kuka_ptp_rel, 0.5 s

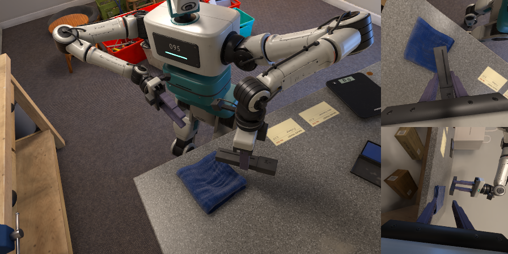R joints 103 28 -123 140 -26 -37 -153, 314 125 91, 27 94 -23, 10 21 97, 50. L joints -3 119 10 115 119 -84 -49, 350 392 99, -1 0 -100, -97 -24 1, 37. Torso joints 358. Camera 743 556 741, -48 -44 -75, -57 81 -11

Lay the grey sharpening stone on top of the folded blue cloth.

R: PTP_REL {A1 0.11, A2 -0.18, A3 0.02, A4 0.04, A5 0.20, A6 -0.16, A7 -0.05}
L: PTP_REL {A1 -20.21, A2 14.00, A3 13.75, A4 -6.84, A5 6.89, A6 10.14, A7 11.58}
L: GRIP(0.4)
